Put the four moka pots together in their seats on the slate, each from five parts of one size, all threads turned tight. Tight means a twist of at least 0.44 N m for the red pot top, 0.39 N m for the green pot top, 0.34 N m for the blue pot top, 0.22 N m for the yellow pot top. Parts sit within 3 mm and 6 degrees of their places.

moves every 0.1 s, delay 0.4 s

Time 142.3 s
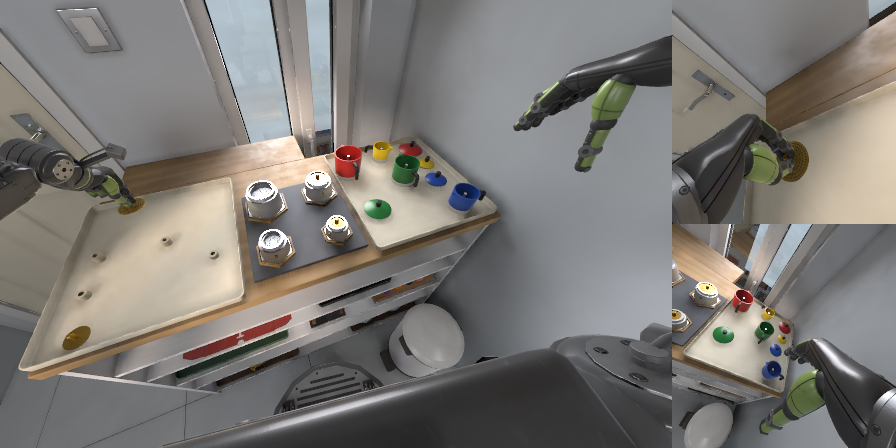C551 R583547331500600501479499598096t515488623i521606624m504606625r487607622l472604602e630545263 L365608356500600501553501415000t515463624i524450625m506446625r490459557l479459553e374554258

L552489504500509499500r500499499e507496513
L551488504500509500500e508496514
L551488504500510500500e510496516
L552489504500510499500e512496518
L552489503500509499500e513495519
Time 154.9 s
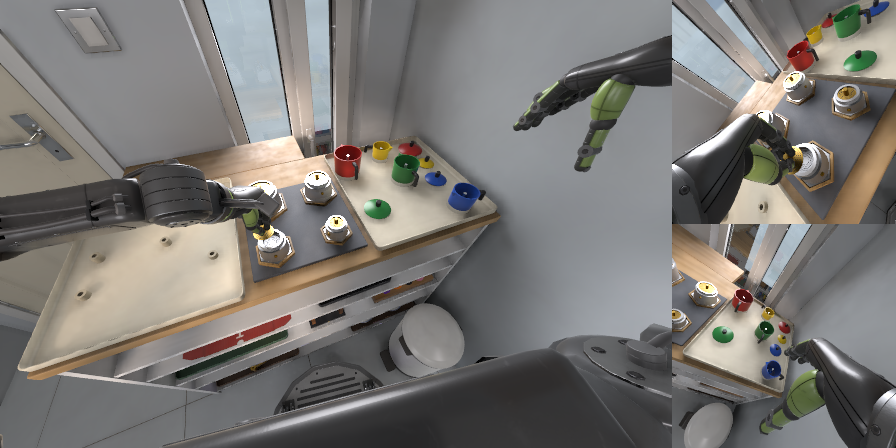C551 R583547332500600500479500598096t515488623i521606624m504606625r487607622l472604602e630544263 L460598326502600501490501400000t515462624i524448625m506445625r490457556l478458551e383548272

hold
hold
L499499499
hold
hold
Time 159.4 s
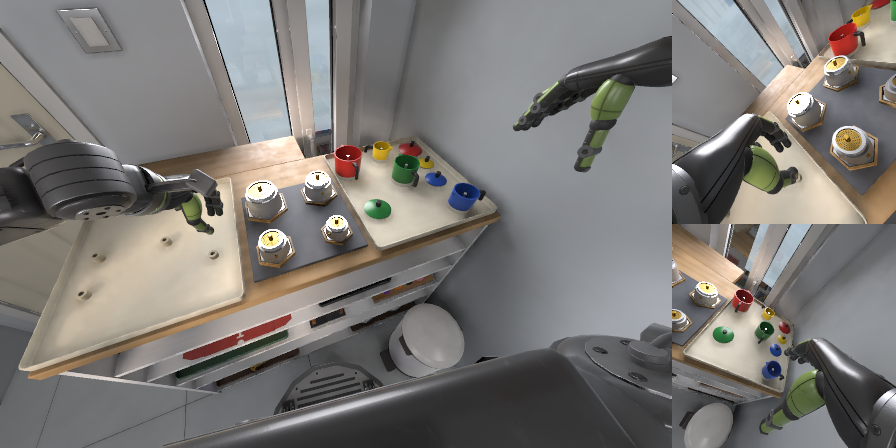C551 R583547332500600501479499598096t515488623i521606624m504606625r487607622l472604602e630545263 L434586322500600504511504401031t516476624i523431625m506430625r490459565l479461559e373545255

L455482493499490500500
L460486494499491500500
L467493495499492500500
L478501497499495500500
L486507498
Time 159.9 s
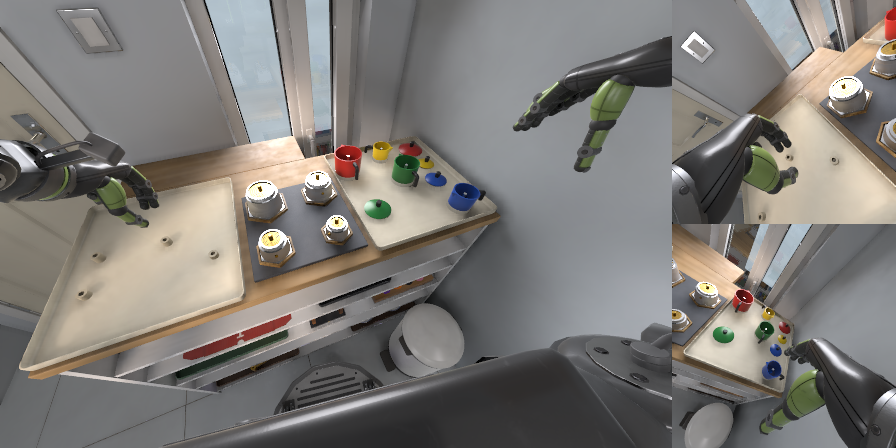C551 R583547332500600501479499598096t515488623i521606624m504606625r487607622l472604602e630545263 L409576318500600502529501404031t516476624i523431625m506430625r490460566l479461559e368545237

L493506498
L498502499
hold
hold
hold
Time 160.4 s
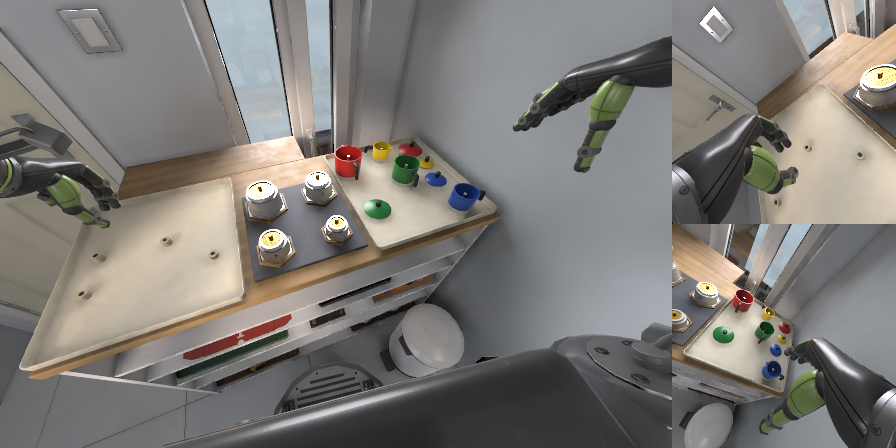C551 R583547332500600501479499598096t515488623i521606624m504606625r487607622l472604602e630545263 L396576316500600500538499407031t516476624i523431625m506430625r490460566l479461559e367546229

hold
hold
L501499500
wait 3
B500499503
B499497513
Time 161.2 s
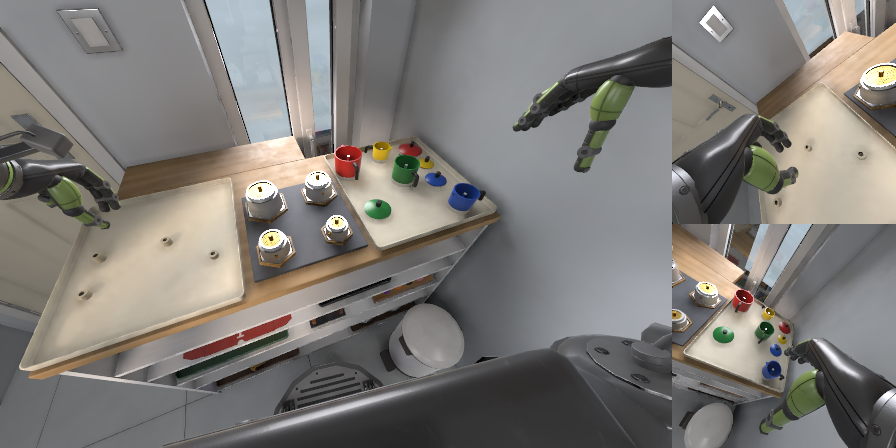C551 R583547332500600501479499598096t515488623i521606624m504606625r487607622l472604602e630545263 L396576316500600500538500407031t516476624i523431625m506430625r490460566l479461559e367546229

B497493527
B496489541
B495486553
B494483563
B493482569
B494481573
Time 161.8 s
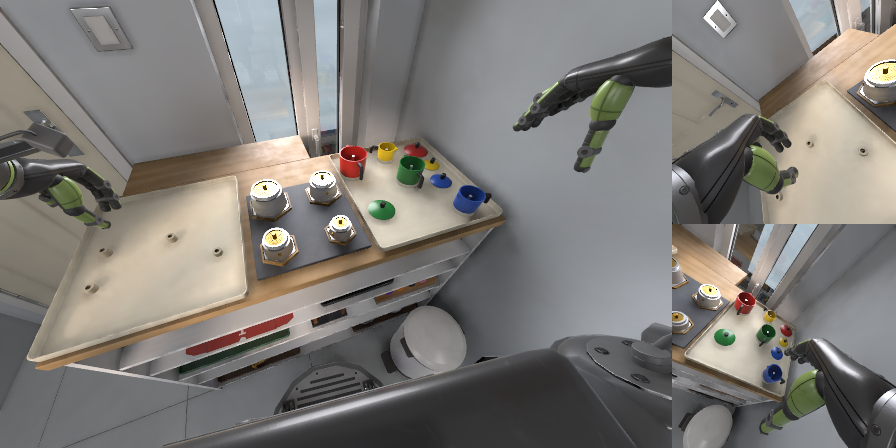C551 R583547332500600501479499598096t515488623i521606624m504606625r487607622l472604602e631545263 L396576316500600500538500407031t516476624i523431625m506430625r490460566l479461559e367546229

B494481573
B494481572
B494482566
B495484558
B495487548
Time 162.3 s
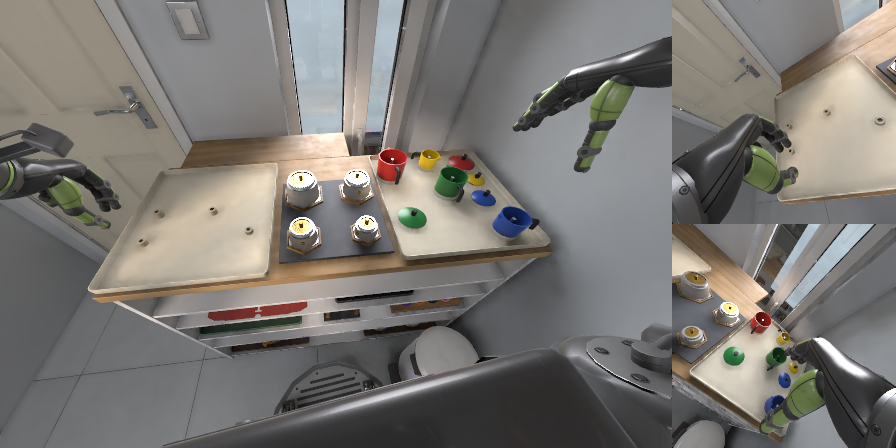C551 R583547332500600501479499598096t515488623i521606624m504606625r487607622l472604602e630545264 L396576316500600500538500407031t516476624i523431625m506430625r490460566l479461559e367546229

B496491536
B498495522
hold
hold
hold
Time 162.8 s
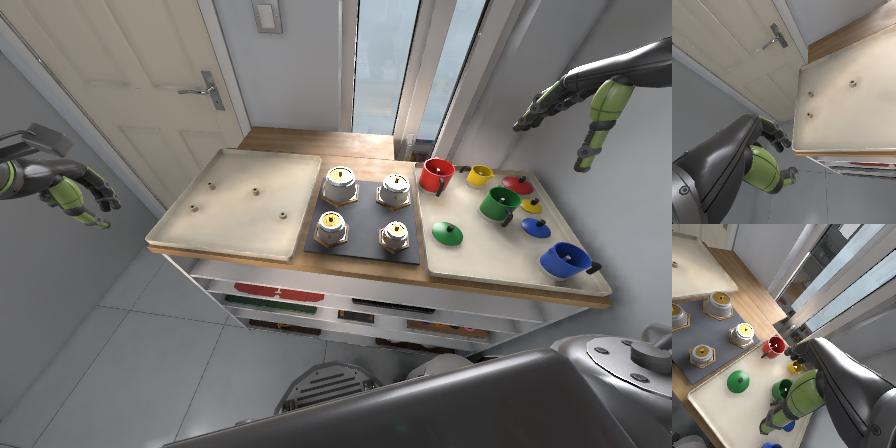C551 R583548332500600501479499598096t515488623i521606624m504606625r487607622l472604602e630545264 L396576316500600500538500407031t516476624i523431625m506430625r490460566l479461559e366546229

hold
hold
hold
hold
Ri501500500r500489501l500498501
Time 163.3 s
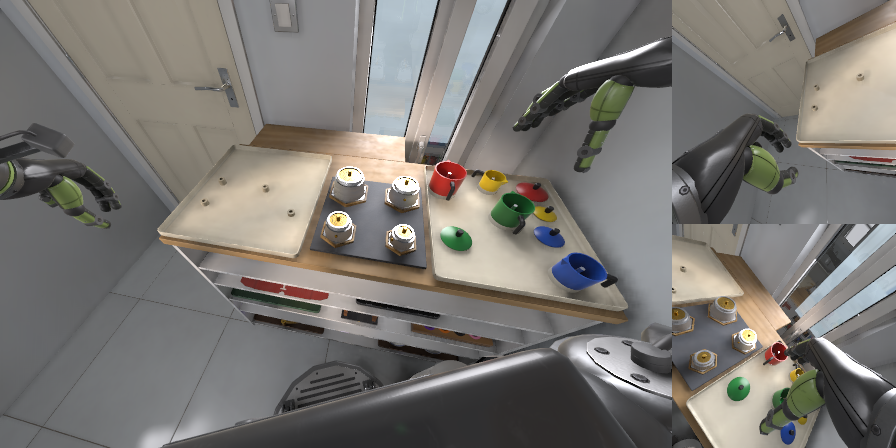C551 R583547332500600501479499598096t515488623i521606624m504606625r487607622l472604602e630545263 L396576316500600500538500407031t516476624i523431625m506430625r490460566l479461559e367546229

Ri502500500m501500500r500458494l502476507
Ri502500500m502500500r502437467l506446496
Rm502500500r503449447l507439468
Rr502476456l505461455
Rr501496479l501489465
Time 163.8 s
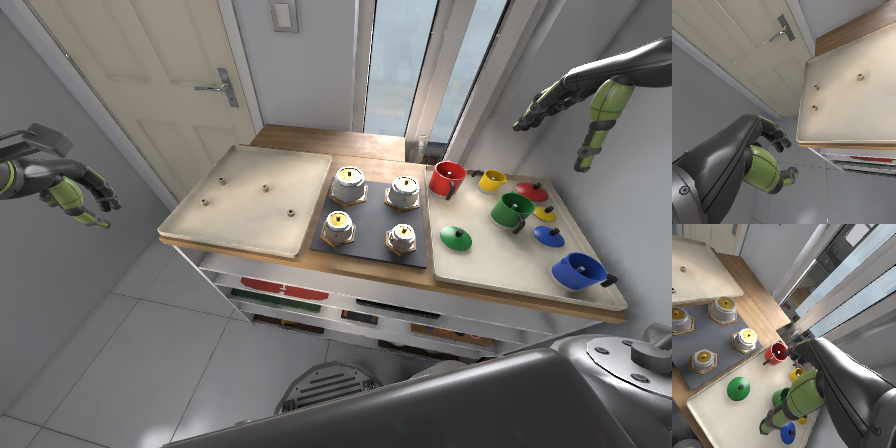C551 R583547332500600501479499598096t515488623i521606624m504606625r487604622l472604603e630545263 L396576316500600500538500407031t516476624i523431625m506430625r490460566l479461559e367546229

Rl500501483
Rr500500498
R500497501r500501496l501500497
R501494505e499488497
R500492508r500500498e498479494
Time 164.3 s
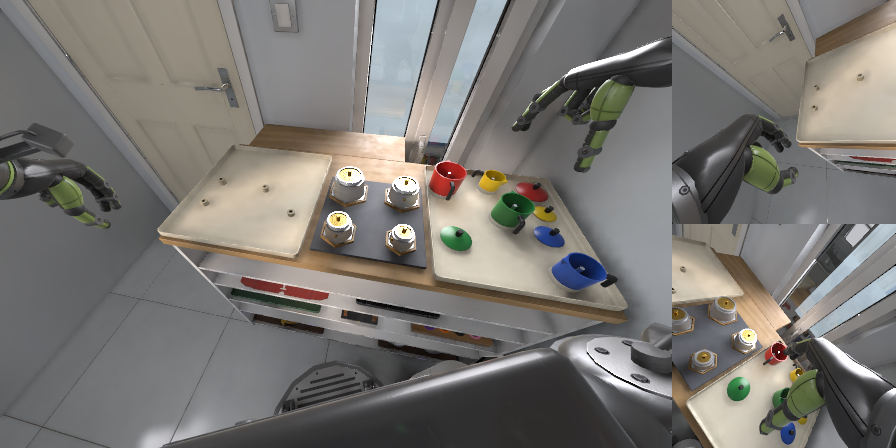C551 R583547332500600501479499598096t515488623i523606624m506606625r490539571l478538566e630545263 L396576316500600500538500407031t516476624i523431625m506430625r490460566l479461559e367546229

R499495514500497500500r500500499e497475493
R500501523500493500500
R501508534500490500500
R501514543500489501500
R501518548501488501500
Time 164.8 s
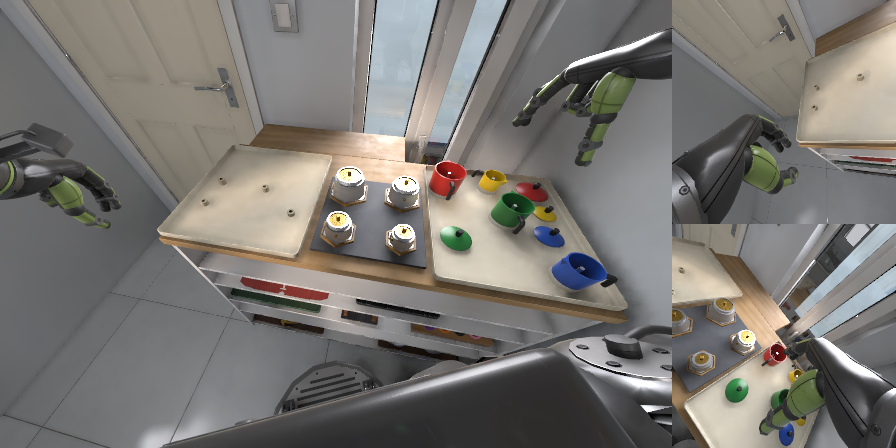C551 R584546334500600500479500598096t515488623i523606624m506606625r490540567l479539560e630539262 L396576316500600500538500407031t516476624i523431625m506430625r490460566l479461559e367546229

R502519548501488501500
R502521547501487501500
R502523545501487500500
R502527542501486500500
R502531538501485501500
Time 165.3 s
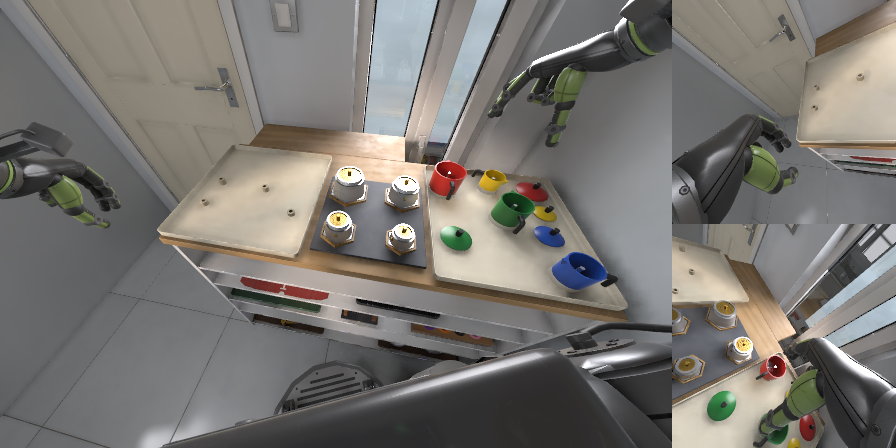C551 R584551353500600500462500593096t515488623i523606624m506606625r490540566l479539560e625525266 L396576316500600500538500407031t516476624i523431625m506430625r490460566l479461559e367546229

R502536533501489501500
R502541527
R501544521
R501547515
R501544508
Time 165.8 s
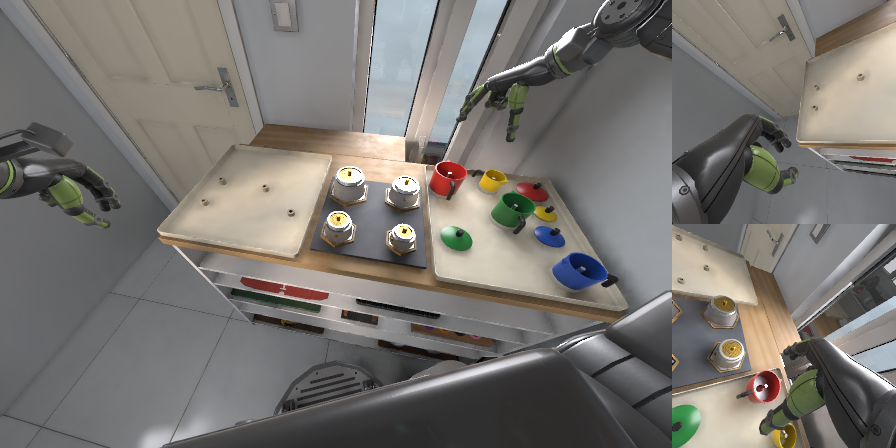C551 R584565377500600499440501580096t515488623i523606624m506606625r490540566l479539560e615521286 L396576316500600500538500407031t516476624i523431625m506430625r490460566l479461559e367546229

R501539504e498513508
R500526501e498507505
R500513499
R500504498
hold
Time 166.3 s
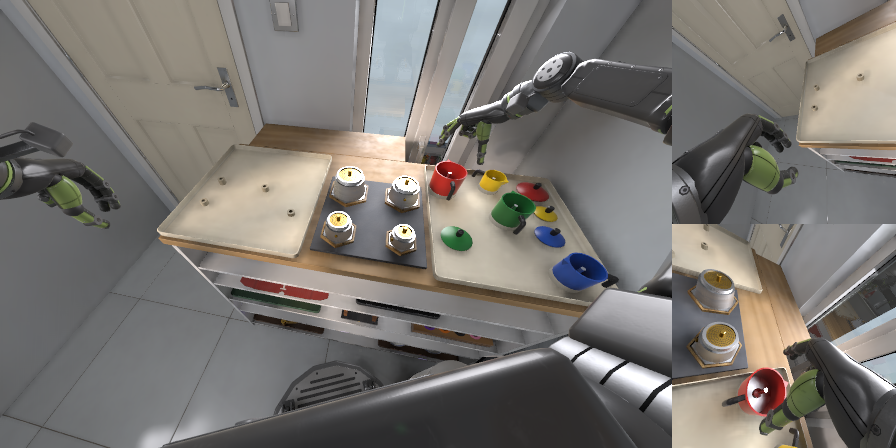C551 R585589388500600499436501577096t515488623i523606624m506606625r490540566l479539560e610530297 L396576316500600500538500407031t516476624i523431625m506430625r490460566l479461559e367546228

hold
hold
hold
R500498499
R500497498
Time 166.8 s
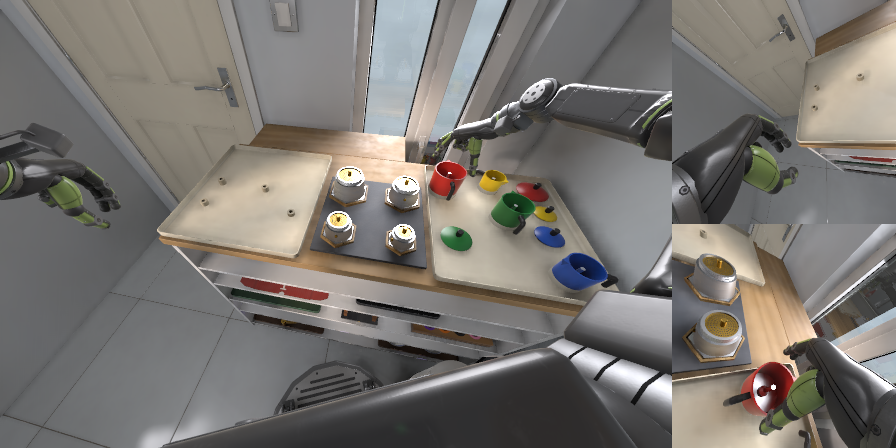C551 R585597388500600500436500577096t515488623i523606624m506606625r490540566l479539560e610532299 L396576316500600500538500407031t516476624i523431625m506430625r490460566l479461559e367546228

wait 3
R500485499
R499470498
R497463494
R495464487500501500500
R491470474500505500500
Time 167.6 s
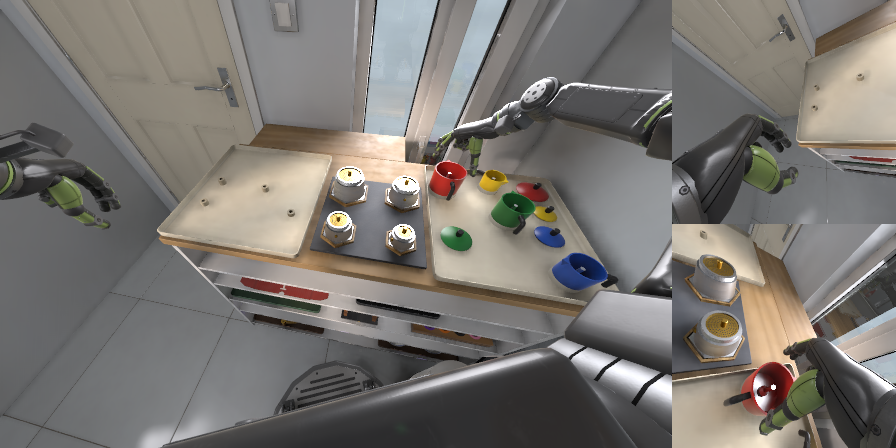C551 R585597388500600500436500577096t515488623i523606624m506606625r490540566l479539560e610532298 L396576316500600500538500407031t516476624i523431625m506430625r490460566l479461559e367546229

R487478462500509500500
R483482454500511500500e518484460
R482484452499512499500
R481484451499512499500
R481484450500511500500
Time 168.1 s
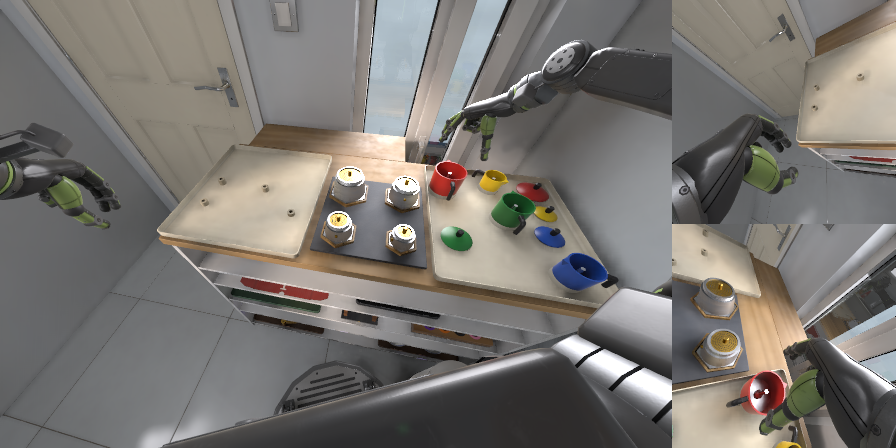C551 R583581382500600500439500579096t515488623i523606624m506606625r490540566l479539560e613525291 L396576316500600500538500407031t516476624i523431625m506430625r490460566l479461559e367546228

R481484451500511500500e504485462
R481484450499511500500e498478462
R481484450499511500500
R482484452499511500500
R486487459499509499500
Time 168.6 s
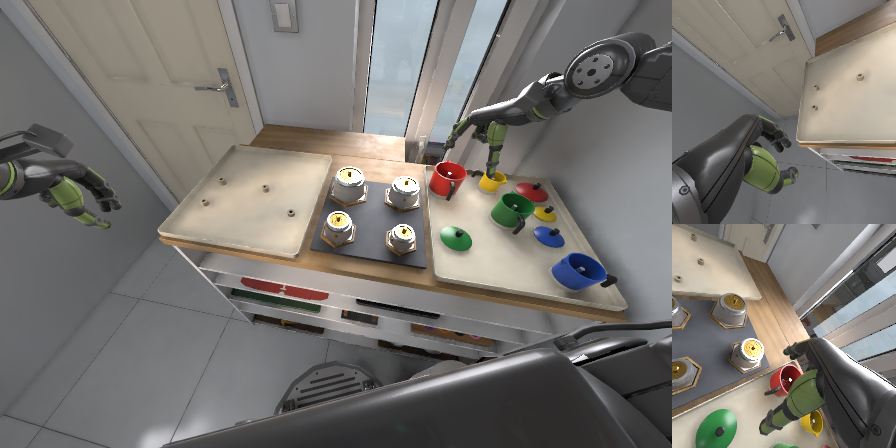C551 R574573357500600501457499590096t515488623i523606624m506606625r490540566l479539560e621519270 L396576316500600500538500407031t516476624i523431625m506430625r490460566l479461559e367546229

R490490469499507500500
R494494484
R499498496499501500500
hold
R500500501
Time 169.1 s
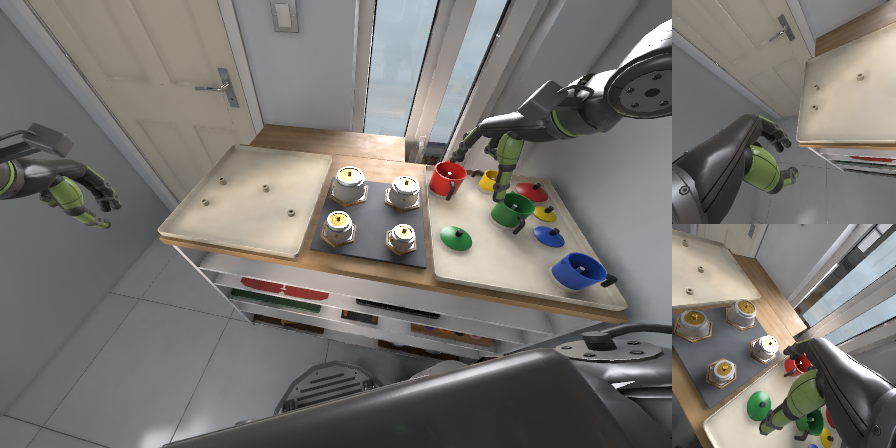C551 R564565332500600501475499597096t515488623i523606624m506606625r490540566l479539560e619508250 L396576316500600500538500407031t516476624i523431625m506430625r490460566l479461559e367546229

hold
R500499499
R502498500
R506496504501501501500
R512494509502502503500
